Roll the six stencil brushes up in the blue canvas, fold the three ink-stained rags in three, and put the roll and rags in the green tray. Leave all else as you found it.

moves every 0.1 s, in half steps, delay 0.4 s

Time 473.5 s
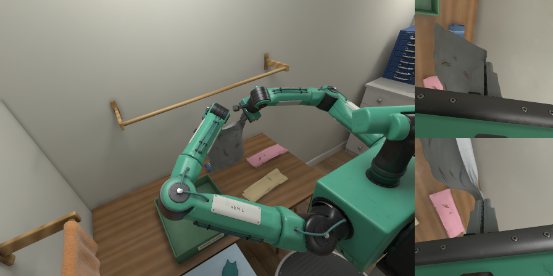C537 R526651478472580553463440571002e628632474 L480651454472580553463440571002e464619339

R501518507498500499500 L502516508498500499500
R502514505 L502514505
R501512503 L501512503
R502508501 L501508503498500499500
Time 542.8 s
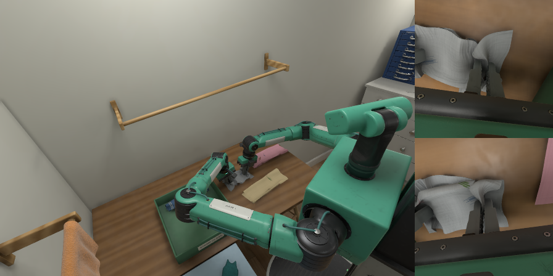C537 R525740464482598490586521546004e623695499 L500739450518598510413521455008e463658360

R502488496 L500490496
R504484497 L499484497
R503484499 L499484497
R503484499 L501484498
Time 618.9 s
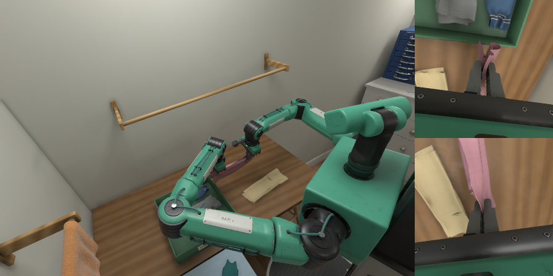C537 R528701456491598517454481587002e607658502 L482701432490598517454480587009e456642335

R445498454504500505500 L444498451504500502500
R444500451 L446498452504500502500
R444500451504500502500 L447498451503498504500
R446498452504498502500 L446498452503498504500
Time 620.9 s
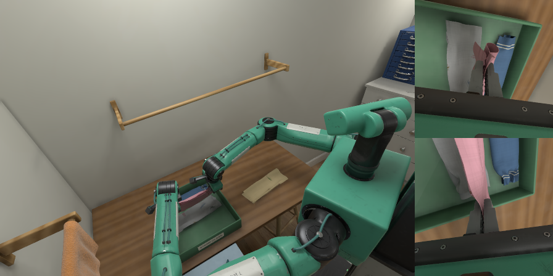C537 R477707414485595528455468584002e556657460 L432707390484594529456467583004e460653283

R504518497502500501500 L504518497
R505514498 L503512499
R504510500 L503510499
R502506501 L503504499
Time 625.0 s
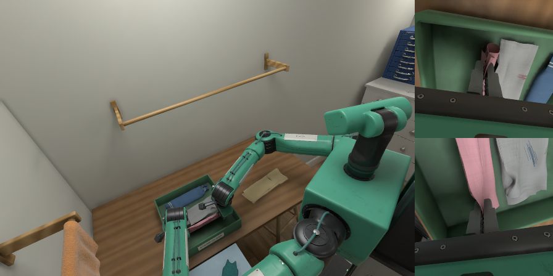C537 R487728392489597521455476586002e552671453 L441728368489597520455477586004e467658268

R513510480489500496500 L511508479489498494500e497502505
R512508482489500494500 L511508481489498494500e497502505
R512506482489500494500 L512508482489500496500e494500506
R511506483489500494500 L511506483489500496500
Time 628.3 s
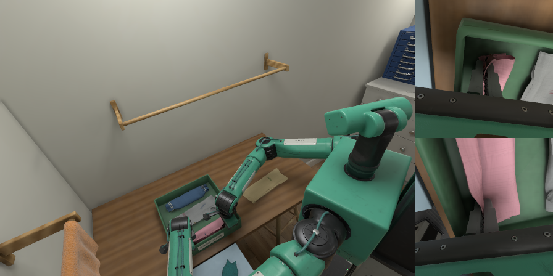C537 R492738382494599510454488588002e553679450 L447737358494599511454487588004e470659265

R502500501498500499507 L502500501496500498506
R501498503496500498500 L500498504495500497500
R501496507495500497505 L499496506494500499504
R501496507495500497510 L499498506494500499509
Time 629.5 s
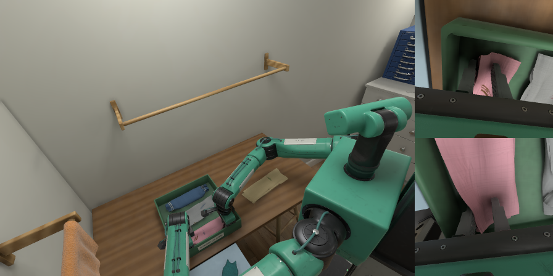C537 R491738385498600503454496589030e554681452 L445738360498600503453497588029e466659271

R500500504 L500500504498500499500
R500500504500500500505 L501498507497500501505
R499500506 L499498506
R499500506500500500505 L500500504500500500505
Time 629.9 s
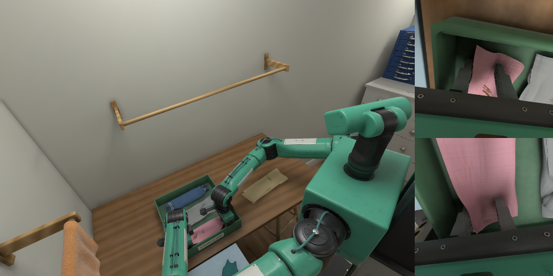C537 R490739386500600500454500589040e555682453 L445738361500600500453500588040e464659274

R499500506 L500500504
R500500504 L500500504
hold
hold
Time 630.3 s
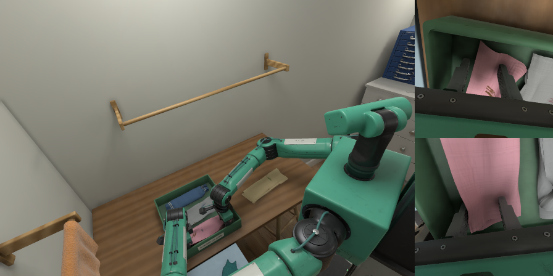C537 R490739387500600500454500589050e555682453 L444739363500600499454501589050e464659275

R502500501 L502498501
hold
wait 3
R504498502
R504496502 L502494501
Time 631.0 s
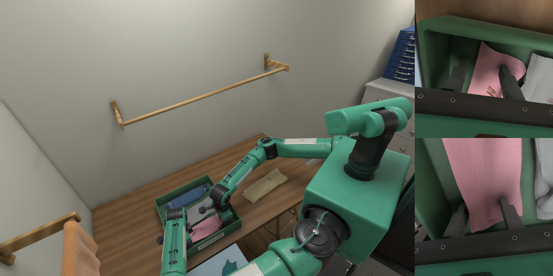C537 R489739387500600501454500589050e555682453 L444739363500600500453500589050e463659276

R503492499 L502490501
R503486499 L503486499
R503482499 L503482499
R503480499 L503480499
R503474499 L502476501
R503470499 L502470501
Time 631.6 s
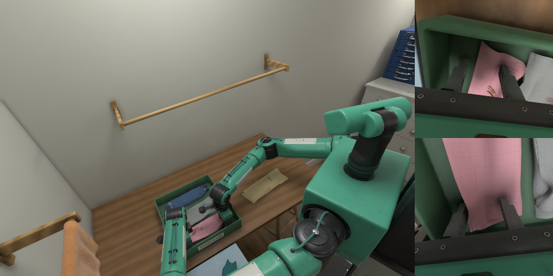C537 R489738388500600500454500589050e555681453 L444738363500600499454501589050e463659276

R502466501 L503466499
R502464501 L502464501
R502464501 L502462501
R502464501 L502462501
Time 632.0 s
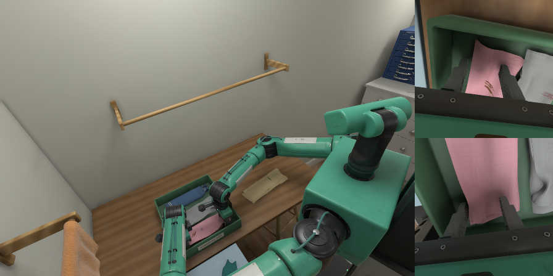C537 R490734388500600500454500589050e555680454 L444734363500600500454500589050e464658275

R502466501 L502466501
R504470502 L502468501
R504478502 L502476501
R502484501 L502486501
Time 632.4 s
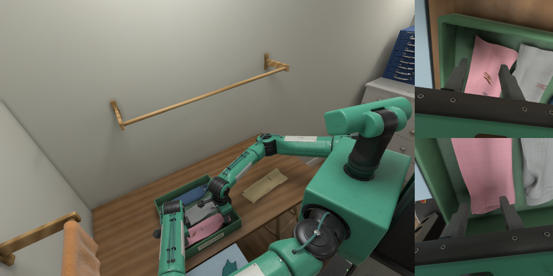C537 R489727388500600500454500589050e554676454 L444726364500600500453500589050e464657274

L502492501
R503496499
hold
hold
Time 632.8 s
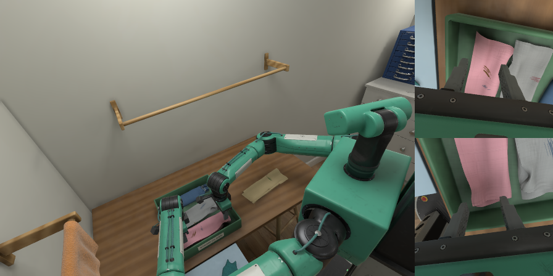C537 R489721388500600500454500589050e554673454 L444720364500600500453500589050e464656274

R506494506 L509494505
R514490512 L516490509
R522484519 L524482515
R530478525 L531476522
R536476531e519488536 L538476527
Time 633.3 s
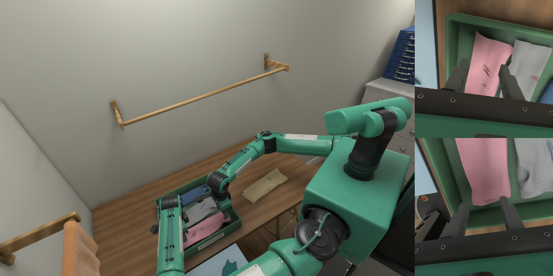C537 R489720388500600500454500589050e554673455 L444719364500600500453501589050e464656274

R541478534e525488541 L545478531e490486526
R550482538 L554482534
R559488541 L561488538
R566494545 L568494542
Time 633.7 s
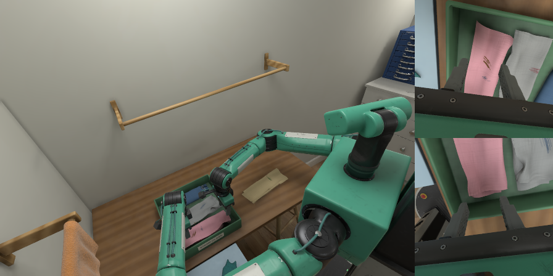C537 R494716393500600500454500589050e558671462 L449715368500600500454500589050e463655277

R570498547 L574496545
R572500548 L575498546
R574500547e559484559 L577500547e483488561
R574498547e561466559 L575498546
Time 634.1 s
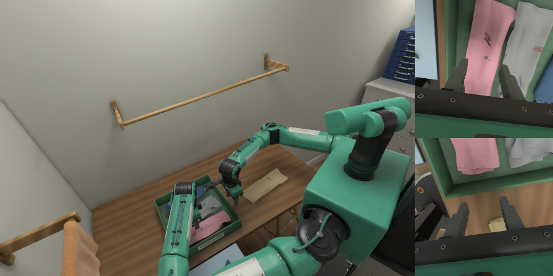C537 R504713400500600500454500589050e564671470 L459713375500600499454501589050e460653283

R573498549e566480554 L575496546
R572498548e569498549 L575498546
R572500548e573500546 L575500546
R574500547 L576498544
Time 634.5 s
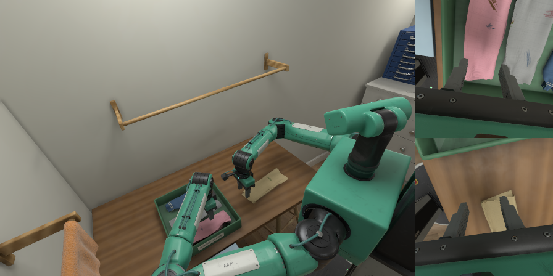C537 R521713413500600500454500589050e580669486 L477713386500600499453501589050e456650299

R574498547 L576498544
R573498546 L574500545
R569502545 L570502543
R564508542 L566506538
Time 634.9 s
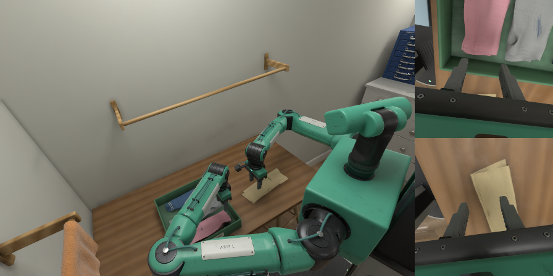C537 R535713422500600500454500589050e592668494 L491713395500600499453501588050e454649312

R558512536 L559512534
R553516533 L554516530
R550520530 L551518528e513508560
R548522529500500500500 L551520528e514508558
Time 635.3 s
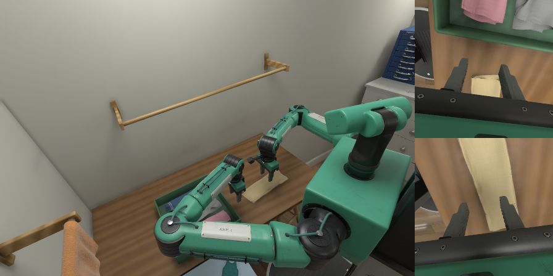C537 R553714434500600500454500589050e615669504 L509713407500600499453501588050e455649335

R546520528 L549520527e517510557
R542522523502498501500 L544522524503498499500e515514547
R537524520502496501503 L537524520503496499503
R526526514502494501500 L526526514502494501500
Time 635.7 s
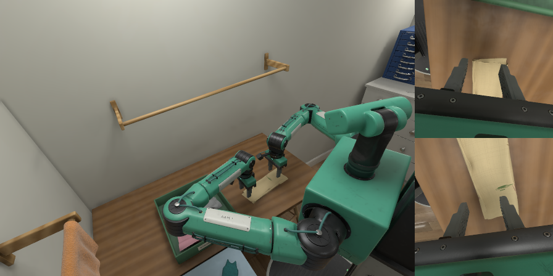C537 R564718441500600500454500589050e631671507 L521717414500600499453501588050e459651349

R517528511502492501500 L518528510504494502500
R512526507504492502500 L512528507504492502500
R511524506504492502500 L510526503504492502500
R508520502502494501500 L508518502504494500500
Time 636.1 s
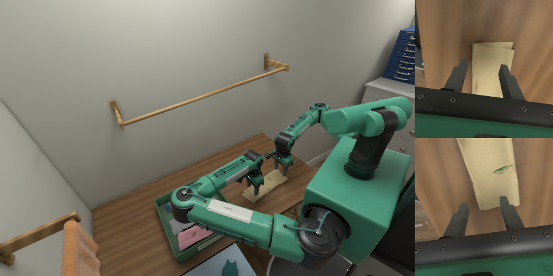C537 R573723447499600501452499588053e644673507 L530723419500600500452500588053e462654359

R504512502502496501500 L506510501503496499500
L503506499
R501500498
hold
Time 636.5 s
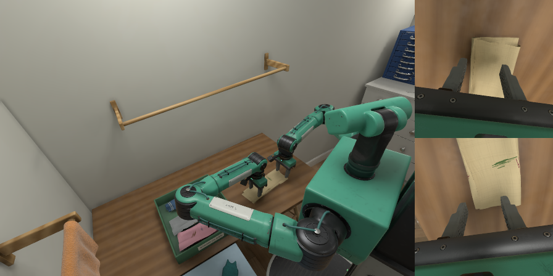C537 R576729449498600502446497584053e648675506 L533729421498600502447497585053e463658362

hold
hold
hold
R497498496 L497498496
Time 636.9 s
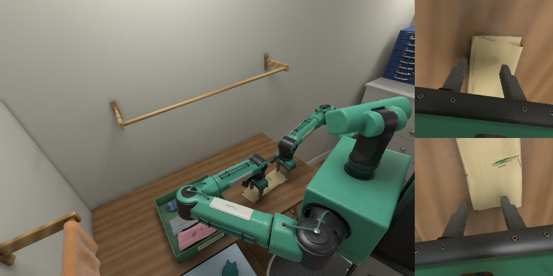C537 R576731449497600503445496584053e649676506 L533730421498600503446497584053e464659362

hold
hold
R500498496
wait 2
R501502498 L500502496
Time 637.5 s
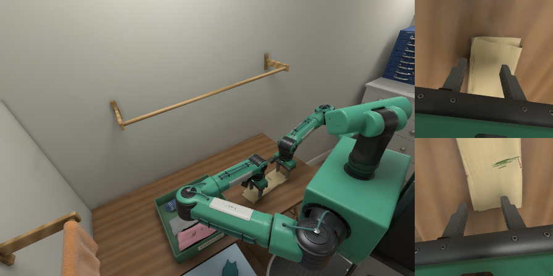C537 R576730449498600503445496584053e648676506 L533730421498600503446497584053e463659362

R500506500 L500506496
R500510500 L501510498
R501512498 L501514498
R501516498 L502516496
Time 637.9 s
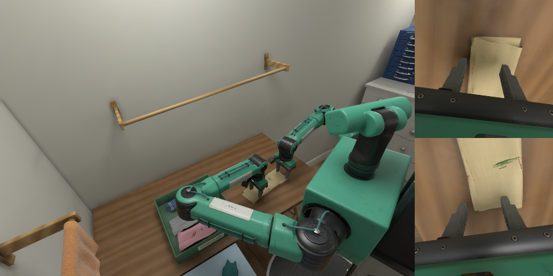C537 R576731448497600503445496584053e648676506 L533730421498600503446497584053e463659361

R501516498501500498500 L500516496
R501516498 L499516497502500501500
R499514497 L501514498
R499514497 L501512498
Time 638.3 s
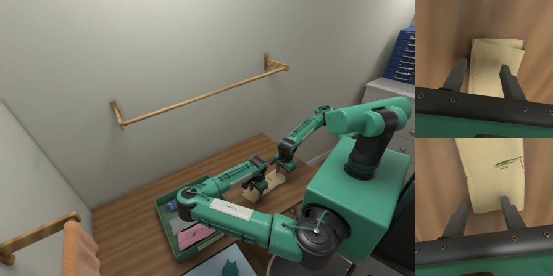C537 R576733449498600503445496584053e648677506 L533733421498600503446497584053e463660362

R501512498e500500500 L501512498
R500510500 L501512498
R500508500 L501510498
R501506498 L499506497
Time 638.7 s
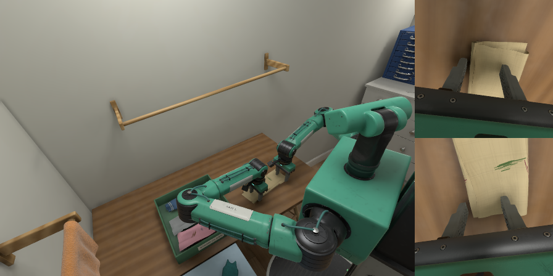C537 R576738448499600503445497584053e648679505 L533737420498600503446496584053e464663362

R499504497 L499504497
hold
hold
L501498498
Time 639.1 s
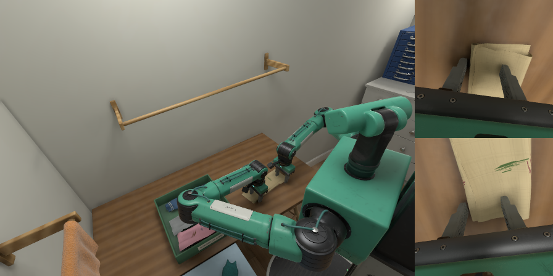C537 R576740449498600503445497584053e648680505 L533739420498600503446496584053e464664362

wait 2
R501500498500502500500 L501500498
R501502498 L501502498498500499500
R501504498 L501504498
L499504497
L499506497
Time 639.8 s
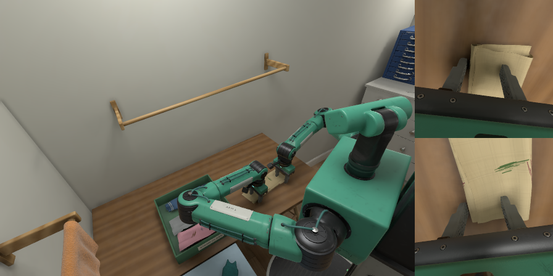C537 R576740449498600503446497584053e648680505 L533740420498600503446496584053e464665362

R501504498499500502496 L499506497500500500496
R500504500 L497504501
R498504504502500501492 L496504503502500501492
R495504504 L495504504
R494504506500500500494 L495504504500500500494
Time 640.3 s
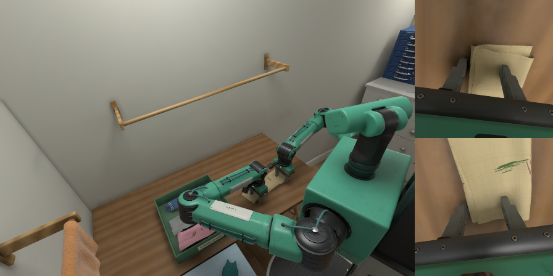C537 R576740449498600503446497584053e649680505 L533740420498600502446497584053e464665362

R493502508 L494504506
R497502505500500500495 L495502504502500501495
R498504504 L495504504
R498504504500500500495 L496502503500500500495
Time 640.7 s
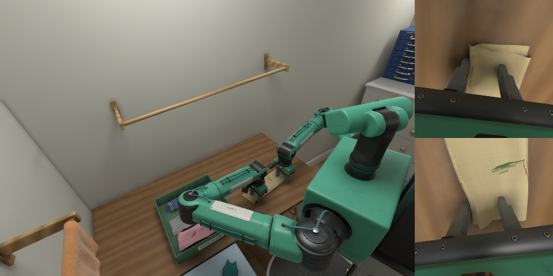C537 R576740449498600503446496584044e649680505 L533740421498600502446497584044e464665362

R497502505 L495504504
R497502505500500500494 L495504504500500500495
R497504505 L495504504
R498504504500502500495 L496502503500500500494
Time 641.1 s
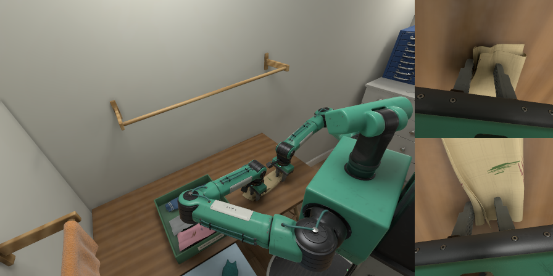C537 R574740450498600503446496584028e649680505 L532740422498600503446496584028e464665362

R497502505 L495504504
R497504505499500497494 L496504503499500497495
R497504505 L496504503
R498504504500500500493 L496504503500500500493
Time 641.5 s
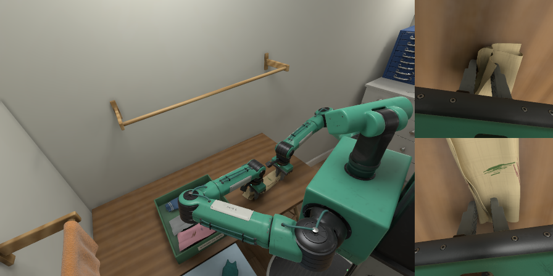C537 R574740451497600503446496584022e649679505 L531740423497600503446496584022e464665363

R497504505502500501494 L495504504500500500493
R497504505500500500495 L495504504500500500495
R498504504500500500495 L496504503500500500495
R501504503 L497504501500500500495
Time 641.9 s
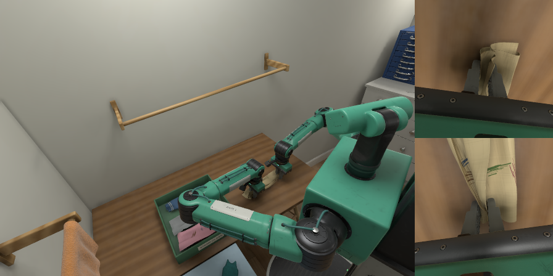C537 R573740452498600503446497584013e649679505 L530740424498600503446497584013e464665362

R501504503
hold
hold
R502504501
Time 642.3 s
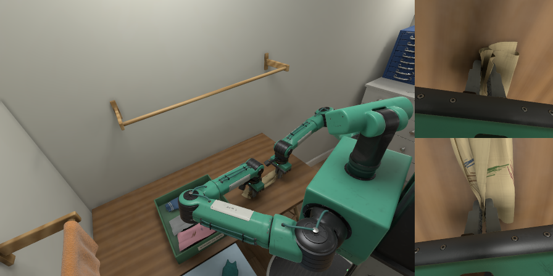C537 R572740453497600503446496584007e649679505 L530740425498600503446497584010e464665363

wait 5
R502502501 L499502497
hold
R500502500 L498500499
R500500500 L498498499
R502498501 L501496498
R502496501 L501494498
R500494500 L498494499
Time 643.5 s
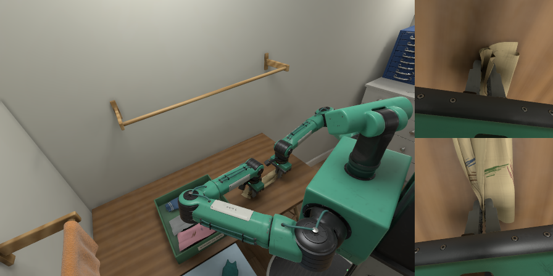C537 R572740453497600503446496584006e649679506 L530740425498600503446497584010e464665363

R498490499501500498490 L496490498
R497484501 L496484498
R497482501 L496480500500500500490
R497480501 L496478500
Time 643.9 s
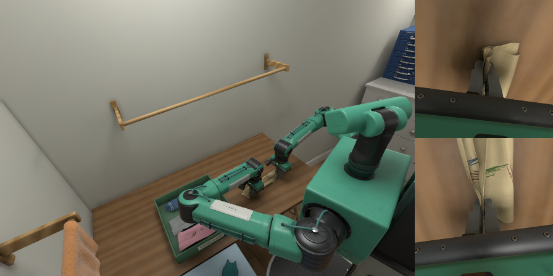C537 R572739454497600503446496584005e649678506 L530739425498600503446497584005e464665363

R496478500 L496478500
R496478500 L495478502
R493478501 L493478501
R491478500 L492478498
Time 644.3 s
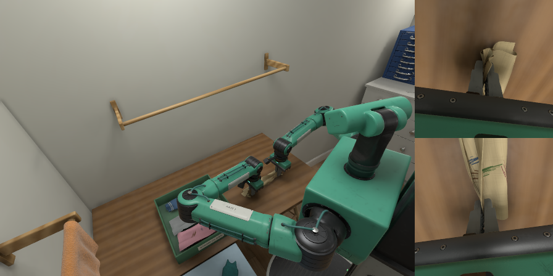C537 R571736454498600503446496584003e648677506 L529736426498600503446497584004e464662362

R489476499 L489476499
R488474498 L487474500
R486474497 L486474497
R486474497 L484476496
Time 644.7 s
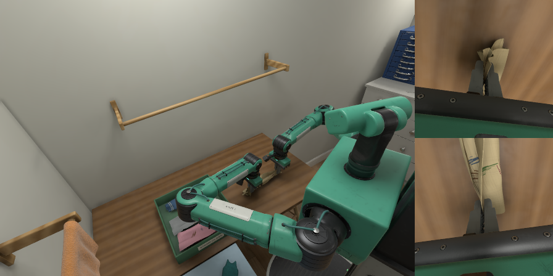C537 R570731455498600503446496584003e647675506 L528732426498600503446497584004e463660361

R485472499 L484476496
R485472499 L485474499
R486474497 L485472499
R486474497 L484474496
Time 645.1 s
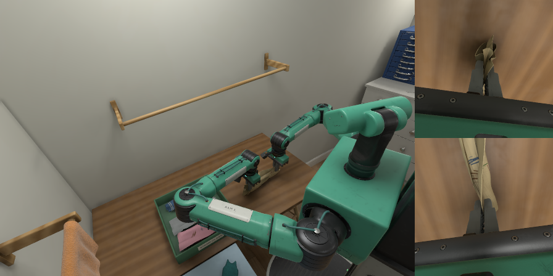C537 R567726455498600503446496584003e644673507 L525726426498600503446497584004e462657359

R486476497 L486476497
R488478498 L488478498e498480492
R491482500 L489482499e500482496
R494488499 L494488499e498494495
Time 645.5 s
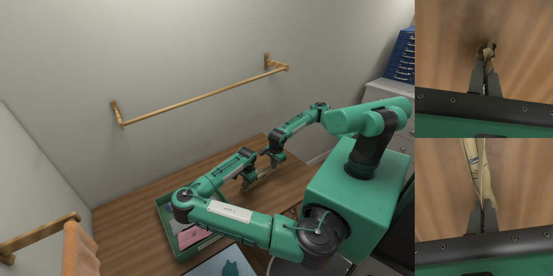C537 R564720455498600503446496584003e639670507 L521720426498600503446497584004e461654355

Le497506496
hold
hold
hold
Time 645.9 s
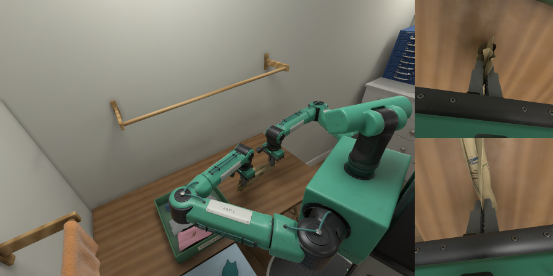C537 R561716455498600503446496584003e636669507 L518716426498600503446497584004e460651354

hold
hold
hold
R496496498 L496496498
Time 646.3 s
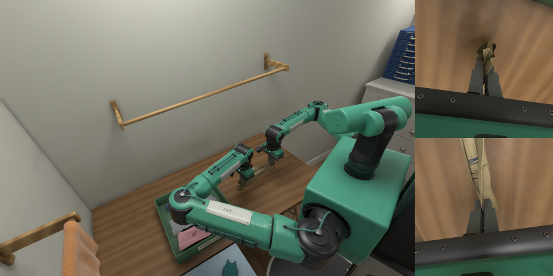C537 R561716455498600503446496584003e636668507 L518716426498600503446497584004e460651354

R492492498 L492494498
R485490499502500501500 L486490497502500501500
R479486497 L479486497
R471482498504500502500 L471484498503500504500
R464480499 L467482498503500504500
R457476499503500504500 L462478500504500502500
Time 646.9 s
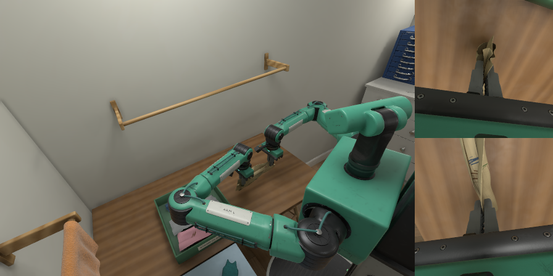C537 R559715455498600503446496584003e635668507 L517715426498600503446497584004e460651353

R453474499504500505500 L457474499504500502500
R451476498505500503500e452484492 L455474498505500503500
R450478496505500503500e452482492 L454476497505500503500
R447482494e449486488 L450480496503500504500e495492472
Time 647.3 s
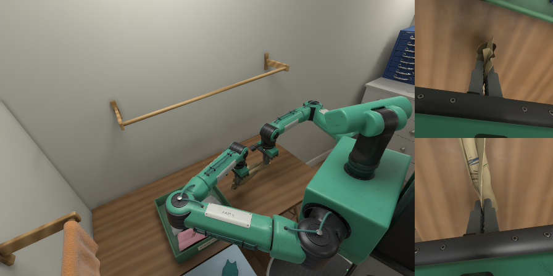C537 R551710455496600505446494584003e626666507 L509711426496600505446494584004e458649347

R443484492503500504500 L447484494503500504500e494492469
R440488490504500505500 L442486493505500503500e494494465
R436492488505500503500 L441490491505500503500
R432494486505502503500 L438490489
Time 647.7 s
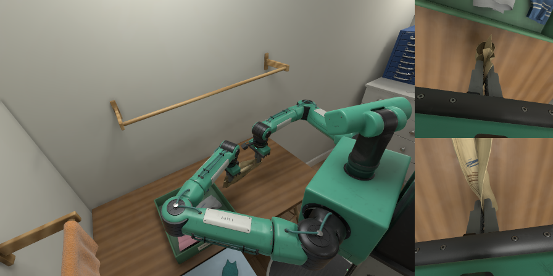C537 R539706454495600508446490584003e616662505 L498706426494600508446490584004e457647340

R431496485504502505500 L434494487503500504500
R433496484504500505500 L434496487504500505500
R433496484505500503500 L434496487505500503500
R432496483505500503500 L435496485505500503500
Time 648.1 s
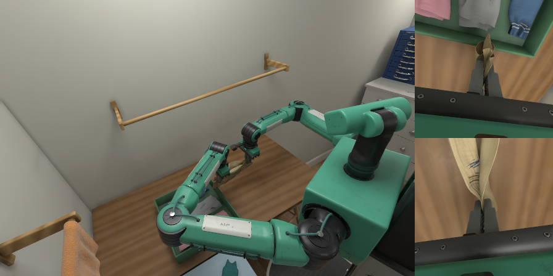C537 R526704452493599511447487584003e606661502 L486704425493599511447487583004e456646334

R431496485504500505500 L434496487
R432496486504500505500e448490465 L436496488503502504500e499502477
R434496487504500505500e449488463 L436496488504502505500e499500472
R434496487504500505500 L434496487505500503500e500502475
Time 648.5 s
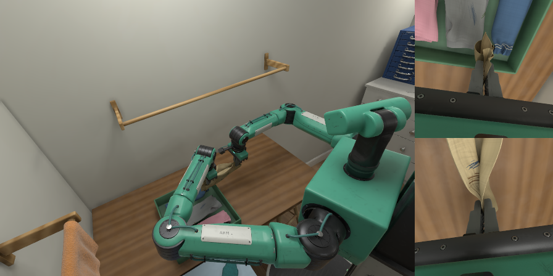C537 R509704449491599515447483583003e589660493 L469704421491599514447483583004e454648323

R435496485504502505500 L436496488505500503500
R440498485504502505500 L438496489504500505500
R443500487504500505500 L442498489503500504500
R449502488504500505500 L447500489504500502500
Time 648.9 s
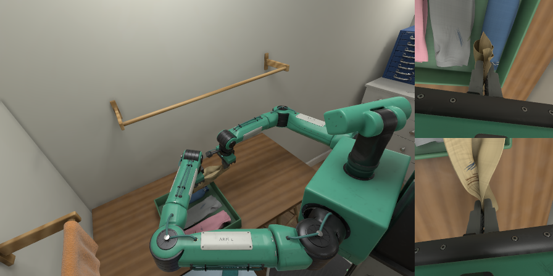C537 R493704446489598518448479583003e577658485 L454703419489598517448480583004e454649316

R455502487 L449500488505500503500
R459504487505500503500 L454502489504500505500
R463506489505500503500 L458502489503500504500
R466508491504500505500 L463504489504502502500
